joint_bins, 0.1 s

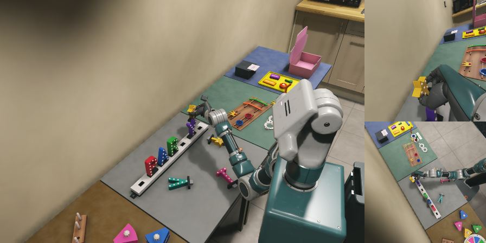R joints 16 12 42 97 -6 -53 75, 540 -578 138, 84 -8 -53, -11 -99 -3, 16, tips 14 25 124, 15 66 125, 6 45 62, -10 42 56, -22 41 51. Torso joints 680. Base. Camera 125 501 1045, 31 -70 -64, -93 -38 -4

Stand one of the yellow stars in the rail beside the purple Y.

120 129 125 129 121 129 143 1 128 128 128 128 128 128 128 128 128 128 128 128 128 128 128 128 128 128 128
